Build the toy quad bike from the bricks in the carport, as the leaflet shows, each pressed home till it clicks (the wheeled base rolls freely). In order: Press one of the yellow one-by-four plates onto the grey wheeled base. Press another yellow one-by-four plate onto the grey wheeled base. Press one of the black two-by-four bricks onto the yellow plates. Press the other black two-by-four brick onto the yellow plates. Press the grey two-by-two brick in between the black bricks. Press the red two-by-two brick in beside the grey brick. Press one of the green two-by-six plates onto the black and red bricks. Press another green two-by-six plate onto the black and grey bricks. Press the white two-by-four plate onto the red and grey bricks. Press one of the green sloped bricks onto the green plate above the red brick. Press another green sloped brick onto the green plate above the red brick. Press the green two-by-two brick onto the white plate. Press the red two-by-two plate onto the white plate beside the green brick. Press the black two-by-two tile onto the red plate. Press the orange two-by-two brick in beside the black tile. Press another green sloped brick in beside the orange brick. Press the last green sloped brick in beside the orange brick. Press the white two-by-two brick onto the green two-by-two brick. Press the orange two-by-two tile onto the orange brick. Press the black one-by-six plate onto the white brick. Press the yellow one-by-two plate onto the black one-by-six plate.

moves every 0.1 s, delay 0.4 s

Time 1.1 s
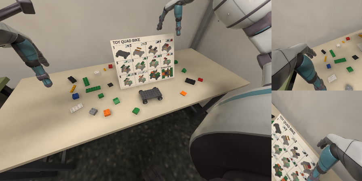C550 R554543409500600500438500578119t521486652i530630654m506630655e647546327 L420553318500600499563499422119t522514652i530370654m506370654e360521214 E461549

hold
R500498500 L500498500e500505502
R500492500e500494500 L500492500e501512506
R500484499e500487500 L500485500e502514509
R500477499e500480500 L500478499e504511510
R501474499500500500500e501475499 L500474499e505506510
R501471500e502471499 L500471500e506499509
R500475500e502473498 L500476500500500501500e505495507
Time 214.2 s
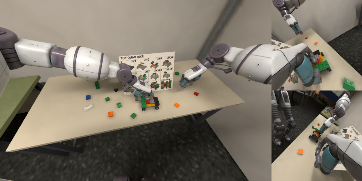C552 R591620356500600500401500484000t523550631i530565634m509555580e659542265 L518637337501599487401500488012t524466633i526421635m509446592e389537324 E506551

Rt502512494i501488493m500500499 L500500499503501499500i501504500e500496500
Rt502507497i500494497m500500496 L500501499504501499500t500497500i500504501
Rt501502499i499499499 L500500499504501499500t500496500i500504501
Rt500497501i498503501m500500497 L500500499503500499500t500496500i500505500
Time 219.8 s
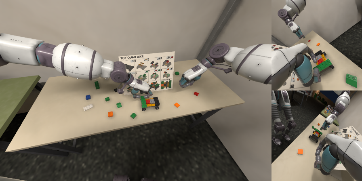C552 R591620356500600500401500484000t523550631i530565634m509555583e659542265 L512630340505600500401505489015t523467634i528417636m509446585e383531320 E506551

Rt500497501i497503501m500501499 L451500523500496501500i500501500e472503473
Rm500501502 L451501523500496501500e476505475
Rm500500504 L451500525500496501500t500499500e478505476
Rt501505498i501495498m500499505 L451500524500495501500e482505478
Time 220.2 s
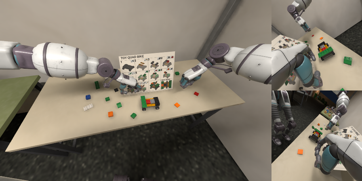C552 R591619356500600500401500484000t523551631i531564634m509555579e660542265 L493629349504600500402504483027t524475633i525409635m509446593e369532310 E506551

Rt502511495i501490495m500500502 L451501523499495502500e483506479
Ri501490494m500501498 L451500524500495501500e485505480
Rt502505497i500495497m500500496 L450502523500496501500e487505483
Rt501500500i497501500m500500497 L451499525500496501500e489502485
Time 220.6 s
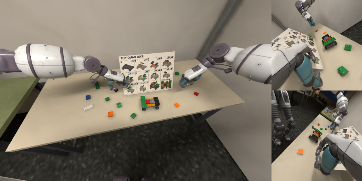C552 R591620356500600500401500484000t522549632i530567634m509555582e659542265 L473629359503600500403503477026t524474633i525409635m509446593e359534299 E506551

Rt500496501i496504502m500500497 L451501523500496502500e491504487
Rm500501500 L451499524500495501500e491502486
Rm500500503 L450501523500495501500e493502489
Rt501503499i500497499m500499505 L451501524500495501500
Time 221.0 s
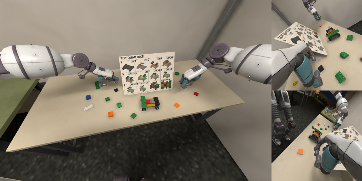C552 R591619356500600500401500484000t523551631i533563633m509555580e659541265 L453629369503600500404503471025t524474633i525410635m509446593e352536290 E506551

Rt502509496i501492495 L451502524500496502500
Rt502512494i501489493m500500499 L452505523500496502500
Rt501508496i500493496m500500496 L461516518500496501500e501506502
Rt501503499i497499500 L474529512e504507506
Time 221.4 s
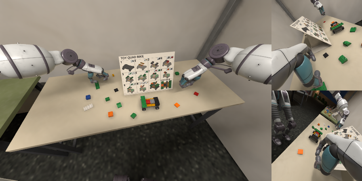C552 R591620356500600500401500484000t523548632i530567635m509555581e659542265 L432630379502600500406502465025t524474633i525410635m509446593e348538285 E506551

Rt500498501i495504502m500500497 L488533506
Rt500497501i497503501m500501499 L496528503
Rt500497501m500500502 L500518500
Rt501499500m500500504
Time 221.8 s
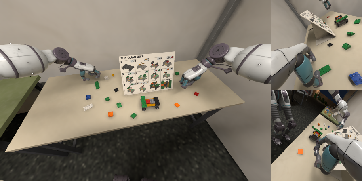C552 R591619356500600500401500484000t522552630i533563633m509555580e660542265 L415634387501600499408501460025t524474633i525410635m509446593e347540284 E506551

Rt501505497i501495497m500499505
Rt502511495i502490495m500500502
Rt502511495i502490495m500501498 L500501500
Rt501505498i499495498m500500496 L505506503
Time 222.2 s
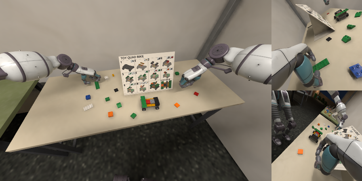C552 R591620356500600500401500484000t522549632i529567634m509555580e659542265 L413644388501600500409500460025t524474633i525410635m509446593e349544286 E506551

Rt501500500i495502501m500500496 L512514505500502500500
Rt500496501i495505502m500500497 L514518506
Rm500501500 L510519504
Rm500500503 L504517502500501501500
